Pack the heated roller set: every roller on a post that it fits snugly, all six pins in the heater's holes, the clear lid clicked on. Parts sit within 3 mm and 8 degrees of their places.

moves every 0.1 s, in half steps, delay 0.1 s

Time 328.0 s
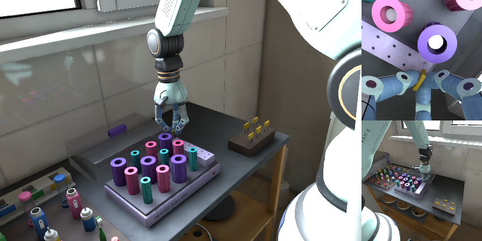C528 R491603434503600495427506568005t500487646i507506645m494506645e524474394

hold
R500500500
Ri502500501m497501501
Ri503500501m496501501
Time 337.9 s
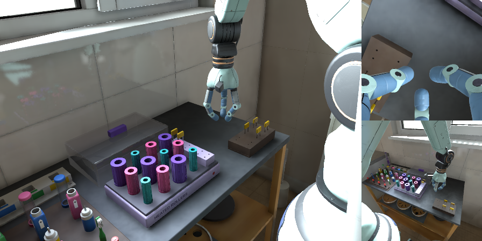C528 R532600448500600494427504568023t500481647i517510646m483510646e545468400

R583518540506500495500
R573518535506502498500
R549524524
R523528512503500497500
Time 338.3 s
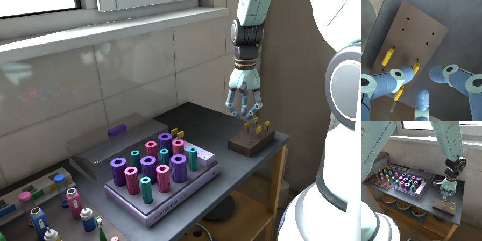C528 R548604456501600497427503569023t500481647i517510646m483510646e552472406

R505518503
hold
hold
hold
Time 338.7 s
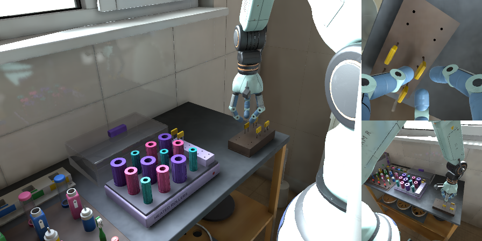C528 R548607456502600498427503568023t500481647i517510646m483510646e552473407

R500510500t500501500
R500522500t500505498i496497498m505497498
R500526500t500505500i497498500m504498500
R500524500t500505500i497498500
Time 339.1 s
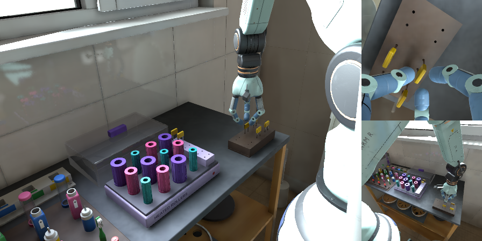C528 R549610456502600498427503569017t500484646i515508645m486508646e551475409

R500514500t500503501i498499501m502499501
Rt500505500i497499500m503498500
Rt500505500i496498500m504498500
Rt500500499i496498500m504498500
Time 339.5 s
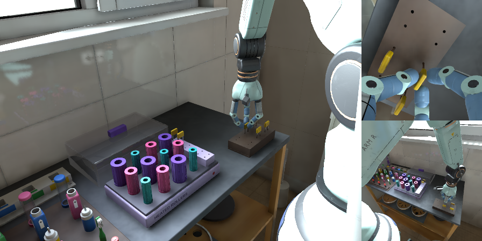C528 R549612456502600498427503569011t500488647i512508646m488507647e551476410

Rt500504498i496497498m504497498
Rt500509495i491494494m509493494
R500498500t500515492i487491490m513491490
R500484500i489491492
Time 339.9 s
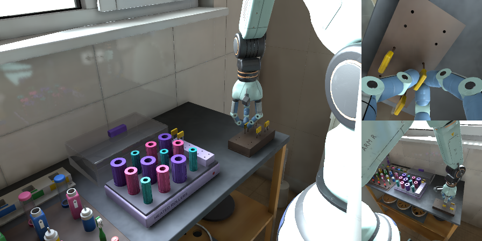C528 R549612456502600498427503568004t500489646i507506644m493506644e551476410

R500468500t500514493i492491495m509491494
R500454500i493491495m508491494
R500448500t500513494m507490495
R499442498
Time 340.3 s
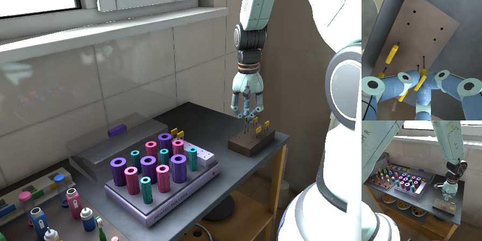C528 R549603456502600499427503568003t500489646i506506644m494506644e552471405

R489446493t500513493i490492493m510492493
R462460477
R433476460499500498500
R417488450
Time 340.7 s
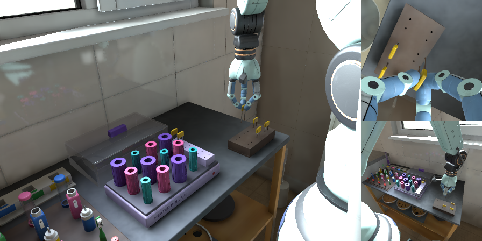C528 R541594452503600498427503569003t500489646i506506644m494506644e549465397

R411496446497500500500
R411498446497500500500
R413498445
R410498445497500500500
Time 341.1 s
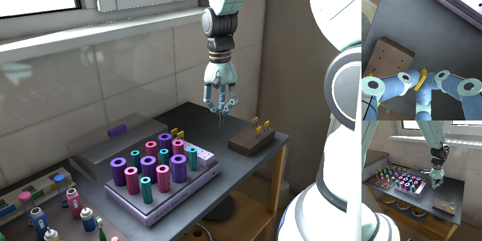C528 R521593439504600497427505568003t500489646i506506644m494506644e541463391

R411498446
R414498449
R422500453499500498500
R448512468
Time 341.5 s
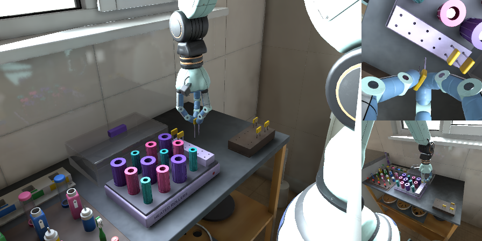C528 R503593428505600496427506569003t500489646i506506644m494506644e533463386

R474522485
R493518495
R499508498
hold
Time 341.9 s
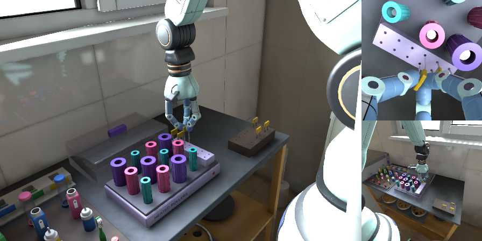C528 R499596426505600496427506569003t500489646i506506644m494506644e530465387

hold
hold
hold
R502502499498502501500
R502506499
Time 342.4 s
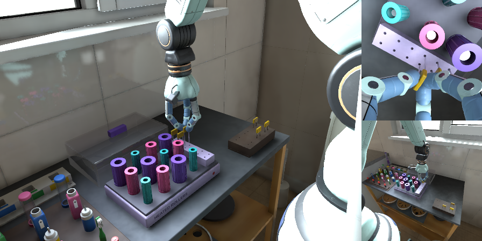C528 R499596426504600496428506569003t500489646i506506644m494506644e530465387

R502510499
R502510499
R500510500
R500512500501502502500
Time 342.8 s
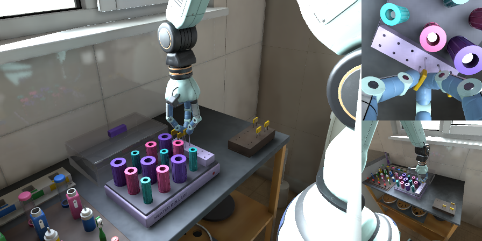C528 R500598425504600495428506569003t500489646i506506644m494506644e529466388

R500512500
R500510500500500500500
R498510501
R498510501t500510495i493493495m508493494
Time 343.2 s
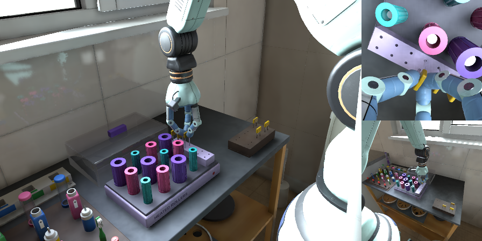C528 R500601425504600495428506570003t500489646i506506644m494506644e528467389

R500510500t500503498i498498498m503498498
R502510499t500499500i501501500m499501500
Rt500497500i503502500m497502500
R500502500t500497500i502501500
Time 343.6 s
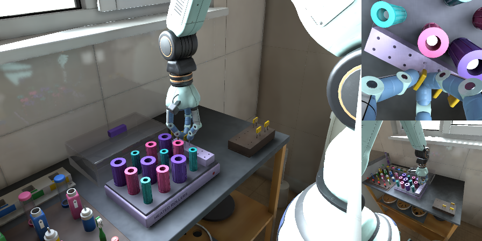C528 R500603425504600495428506570007t500487647i507507644m493507645e528468390

hold
Rt500498500
Ri503500501m497500501
R500496500i504500502m496500502
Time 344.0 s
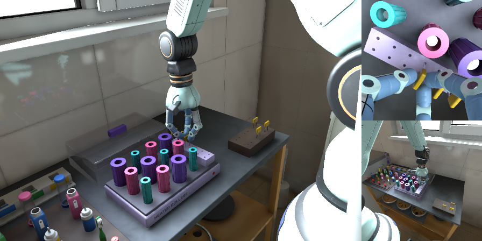C528 R500603425504600496428506570011t500484647i509508644m491508644e528468390

R500484500i504501502m496500502
R504470502i503501502
R523462509m498500501
R547464519t500497500i504502501m496502501
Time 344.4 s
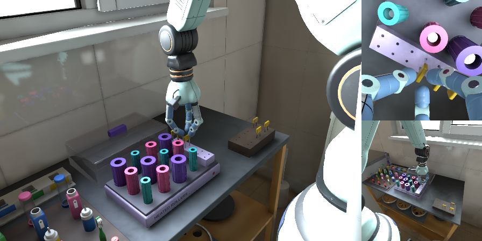C528 R502597426504600496428506570015t500484647i513508647m487508646e531465387

R570484528m496502500
R586506535501500502500t500497500i503501500
R592514538
R593516537502498499500
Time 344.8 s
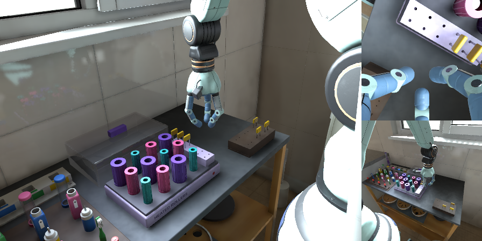C528 R519596434503600496428505570022t500481647i516510647m483510646e539463390

R592516535502498499500
R593516537
R593516537503500500500
R590516537
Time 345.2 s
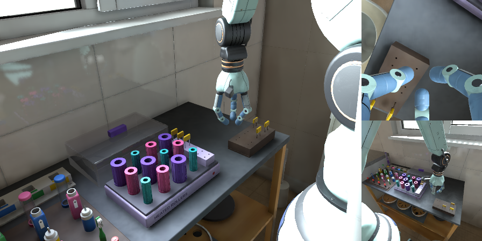C528 R539600442502600497428504569023t500481647i516510647m483510646e548464397

R586516535
R578518531
R552522522
R526526510
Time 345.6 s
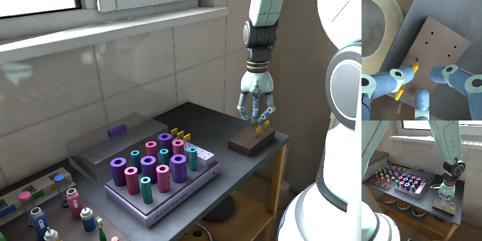C528 R556604448502600497428503569023t500481647i516510647m483510646e555468403

R507518502
hold
hold
R500500500
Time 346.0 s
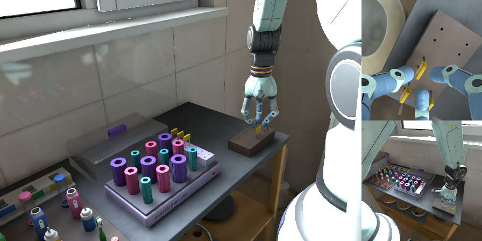C528 R557607449503600498428504569023t500481647i516510647m483510646e555469405

R500502500t500501500i499499500
R500510500t500504498i495497497m505497498
R500520500501498502500t500505500i496497500m504498500
R498526501i496498500
R500524500t500503501i498499501m502499501
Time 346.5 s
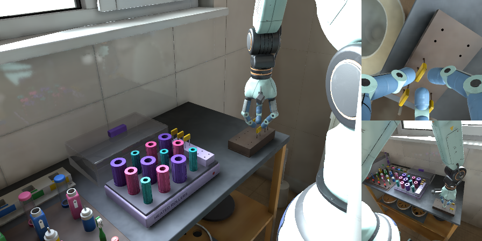C528 R557610449502600498427503568015t500484646i513507646m486508646e555472407

R500514500t500504500i496498500m503498500
Rt500505500i496498500m504497500
Rt500501500i496498500m504497500
R500500500t500503498i497498498m503498498
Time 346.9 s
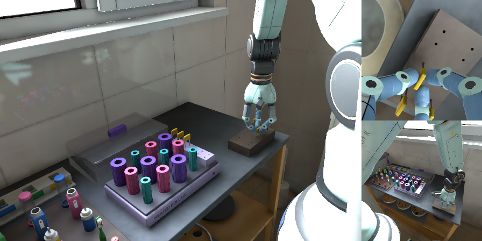C528 R557612449502600498427503568009t500487647i510507647m489507647e555473408

Rt500508495i492494494m508495494
Rt500513493i488491491m513492491
R500498500t500514493i488490491m512491492
R500484500t500512494i488491492
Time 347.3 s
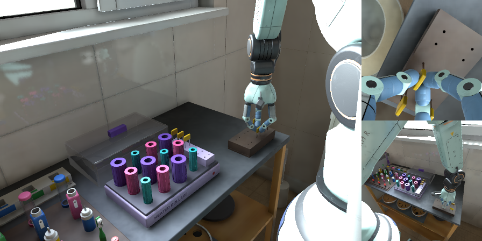C528 R557612449502600498427503568003t500488646i506506644m494506644e555473408

R500468500m509492493
R500454500i489492492
R500446500
R496442498
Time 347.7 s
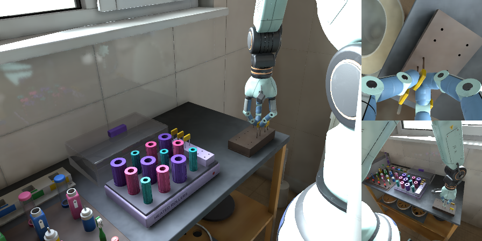C528 R557604449502600499427503568002t500488646i506505644m494505644e556467402

R486444493
R458460478499502498500
R428478464
R409490456499500498500t500513493i490491493m509492494
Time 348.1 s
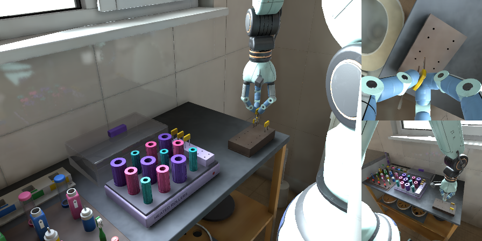C528 R550594446503600498428503569002t500488646i505505644m494505644e552461394

R405496451
R405498451497500500500
R406498453
R406498453497500500500
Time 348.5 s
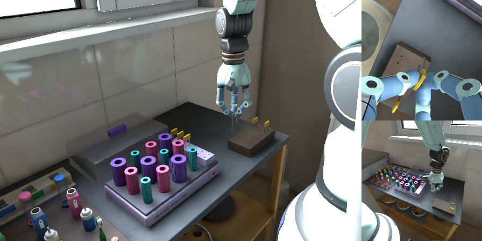C528 R530593435504600498428505569002t500489646i506505644m494505644e543460388

R406498453
R408498455
R416502458498500501500
R446512472
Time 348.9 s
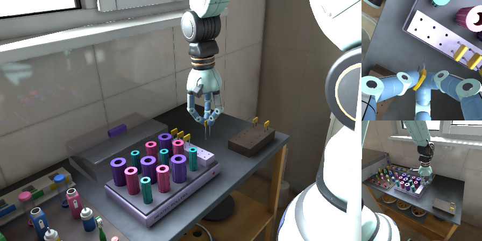C528 R509592425504600497428505569002t500489646i506505644m494505644e535460383

R474522488
R492518496498500501500
R497508500
hold
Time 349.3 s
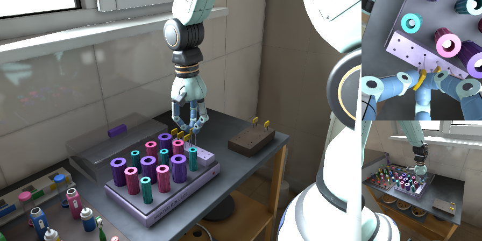C528 R504596422504600496428506569002t500489646i506505644m494505644e532462385

R500500500i491490493
hold
hold
R500502500t500512494i489492492m510492493
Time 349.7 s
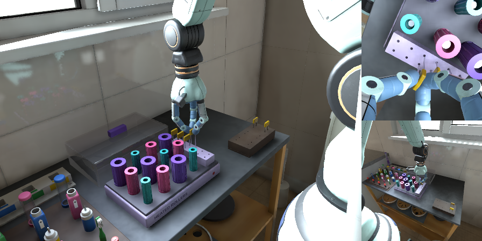C528 R504596422504600496428506569002t500488646i506505644m494505644e532462385

R502506499500498500500
R502510499
R500512500
R500512500
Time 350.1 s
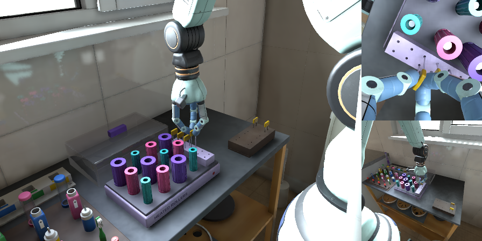C528 R504598422504600496427506568002t500488646i506505644m494505644e531463386

R500510500
R500510500
R500510500
R500510500
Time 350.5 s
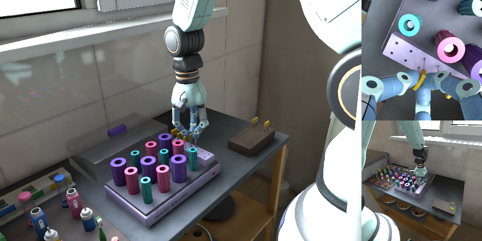C528 R504600422504600496427506568002t500488646i506505644m494505644e531465387

R500510500
R500512500t500509496i492494495m507495495
R500512500t500503499i498498499m502498499
R500510500t500499500i501501500m499501500
